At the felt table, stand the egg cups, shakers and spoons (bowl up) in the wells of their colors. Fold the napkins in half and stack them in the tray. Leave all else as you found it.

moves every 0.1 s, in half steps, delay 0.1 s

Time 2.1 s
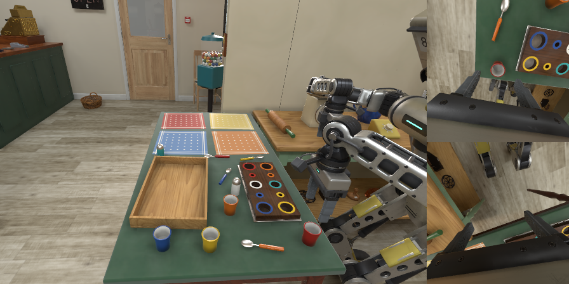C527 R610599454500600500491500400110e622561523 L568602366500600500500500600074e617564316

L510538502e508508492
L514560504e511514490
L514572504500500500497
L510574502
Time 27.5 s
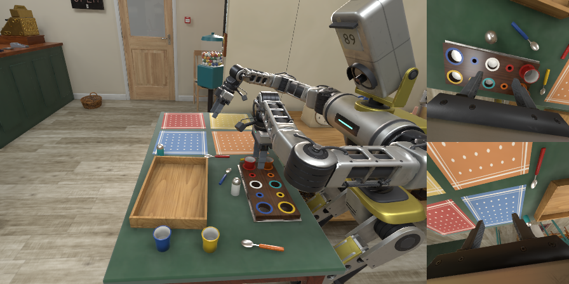C527 R501596511453588494511500401060e589564546 L540606423500600500494500600064e550562352

L454500421500496500500
L453500423
L451500422
L452500420498498499500
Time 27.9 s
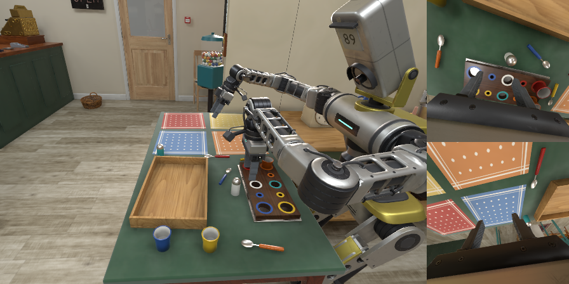C527 R501596511453588494511500401060e589564546 L530606406500600500492500600064e553563339

L452500420
L453500423
L453500423500498500503
L453500423e518496469
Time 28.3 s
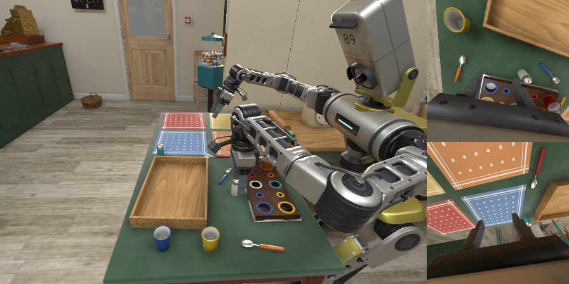C527 R501596511453588494511500401060e589564546 L519606389500600500491500600064e558564329

L453502423499498502500e518492473
L452510425499498502500
L453520427
L460528437
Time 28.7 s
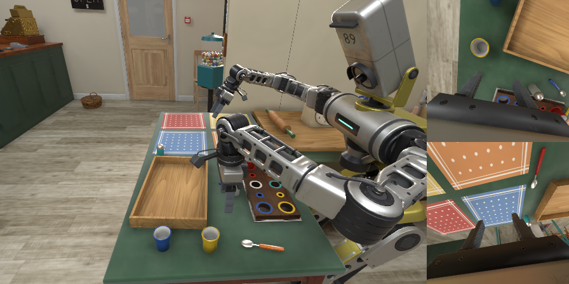C527 R501596511453588495511500401060e589564546 L509606372500600500490500599067e561563324

L466530448
L474526465
L482518477
L490508487
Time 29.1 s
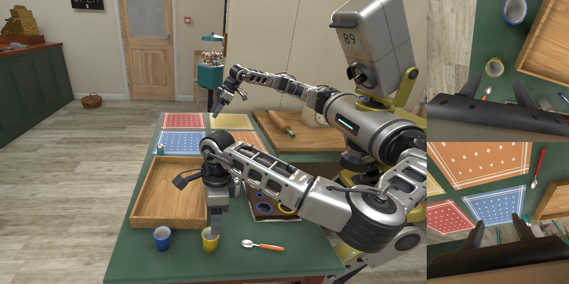C527 R501596511453588495511500401060e589564546 L502612361500600500489500599067e562566323

hold
L500500500
hold
L500502500
L500510500
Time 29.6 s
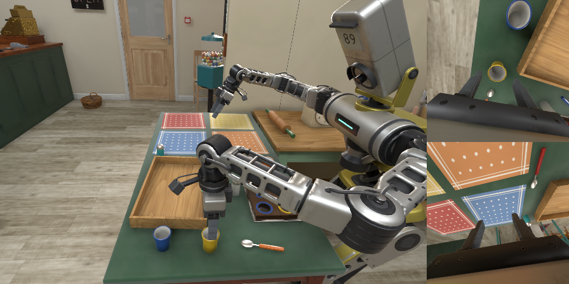C527 R501596511453588495511500401060e589564546 L500613359500600500489500599067e562566323

L502520501
L503530499500498500500
L501536498
L500536500
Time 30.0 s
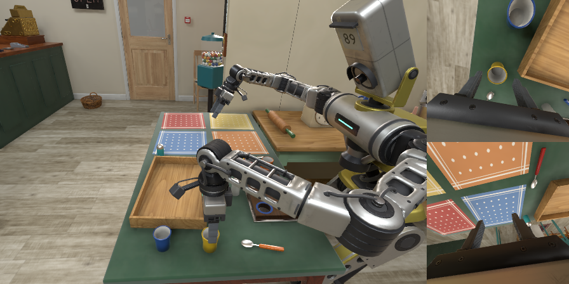C527 R501596511453588495511500401060e589564546 L501617359500600500489500599067e562568322

L500532500
L500524500
L501518498
L500510500
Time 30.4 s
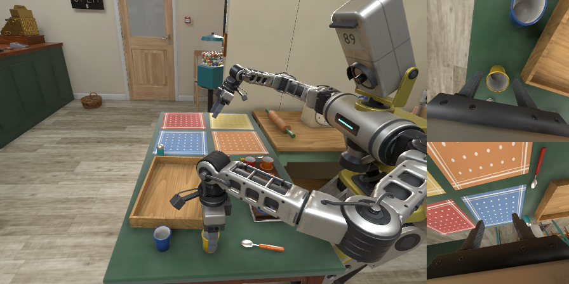C527 R501596511453588495511500401060e589564546 L501624359500600500489500599067e563571322

hold
hold
hold
L500498500500500500496
hold
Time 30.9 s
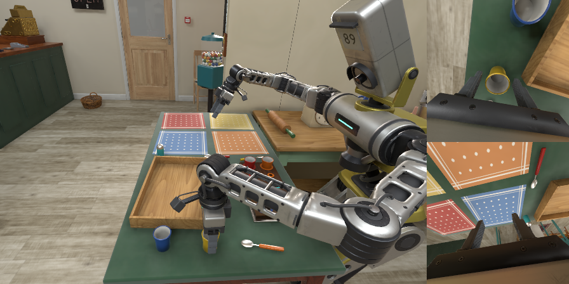C527 R501596511453588495511500401060e589564546 L501625359500600500488500599067e563572322

L500500500500500500496
hold
L500500500500500500496
hold
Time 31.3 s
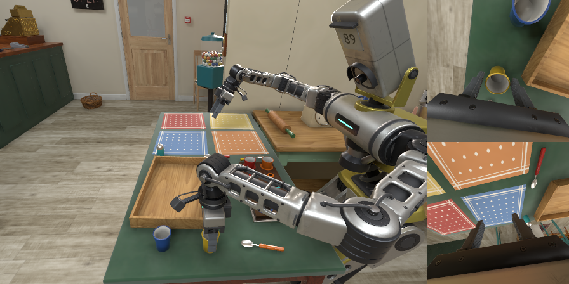C527 R501596511453588495511500401060e589564546 L501625359500600500489500599059e563572322

L500500500500500500496
hold
L500500500500500500496
hold
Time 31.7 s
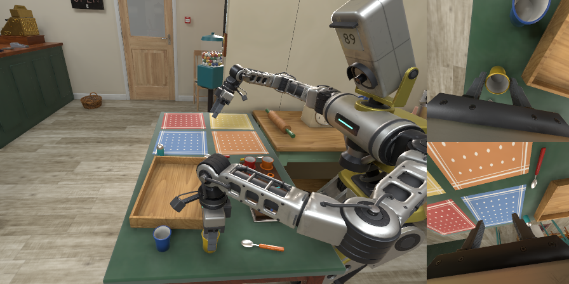C527 R501596511453588495511500401060e589564546 L501625359500600500489500599051e563572322

L500500500500500500496
hold
L500500500500500500496
hold
L500500500500500500496
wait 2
L500482500
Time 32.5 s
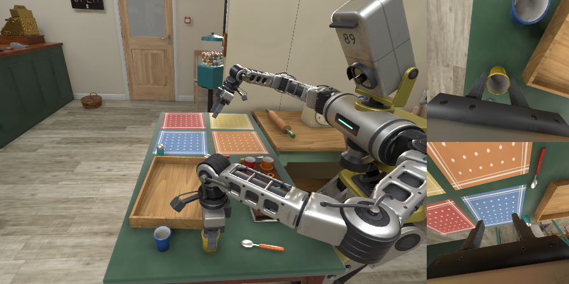C527 R501596511453588495511500401060e589564546 L501625359500600500489500599045e563572322

L502462501e499478497
L506440502e500466496
L513432506
L533440519
